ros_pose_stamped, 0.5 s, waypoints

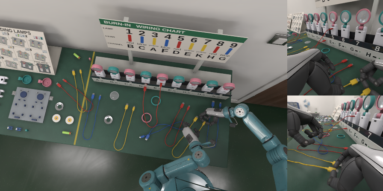R 510 -73 31, -45 43 -78, 69 73 0, 1, tips 18 34 106, 18 57 108, 7 44 66. L 491 9 82, 42 -43 -80, -71 -70 0, 12, tips 17 -28 106, 17 -66 108, 7 -44 74. Base. Camera 387 304 1357, 24 -4 -97, -13 -99 1
right_pose: {position: {x: 0.5101, y: -0.0727, z: 0.0305}, orientation: {x: -0.348, y: -0.876, z: -0.124, w: 0.308}}
right_gripper: {position: 0.0012}
right_thumb: {thumb_x: 0.0177, thumb_y: 0.0339, thumb_z: 0.1063}
right_index: {index_x: 0.0184, index_y: 0.0568, index_z: 0.1082}
right_middle: {middle_x: 0.0066, middle_y: 0.0435, middle_z: 0.0663}
left_pose: {position: {x: 0.4909, y: 0.0095, z: 0.0817}, orientation: {x: 0.874, y: -0.365, z: 0.294, w: 0.124}}
left_gripper: {position: 0.0120}
left_thumb: {thumb_x: 0.0170, thumb_y: -0.0279, thumb_z: 0.1062}
left_index: {index_x: 0.0173, index_y: -0.0662, index_z: 0.1081}
left_middle: {middle_x: 0.0067, middle_y: -0.0437, middle_z: 0.0737}
base: {forward: 0.0000, left: 0.0000, turn_left: 0.000}

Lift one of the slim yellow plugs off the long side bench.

right_pose: {position: {x: 0.5067, y: -0.0604, z: 0.0487}, orientation: {x: -0.340, y: -0.879, z: -0.122, w: 0.310}}
right_gripper: {position: 0.0000}
right_thumb: {thumb_x: 0.0175, thumb_y: 0.0359, thumb_z: 0.1052}
right_index: {index_x: 0.0190, index_y: 0.0536, index_z: 0.1062}
right_middle: {middle_x: 0.0066, middle_y: 0.0443, middle_z: 0.0676}
left_pose: {position: {x: 0.4927, y: 0.0226, z: 0.0835}, orientation: {x: 0.878, y: -0.358, z: 0.295, w: 0.121}}
left_gripper: {position: 0.0121}
left_thumb: {thumb_x: 0.0170, thumb_y: -0.0280, thumb_z: 0.1062}
left_index: {index_x: 0.0171, index_y: -0.0660, index_z: 0.1081}
left_middle: {middle_x: 0.0067, middle_y: -0.0438, middle_z: 0.0739}
base: {forward: 0.0001, left: -0.0001, turn_left: 0.000}
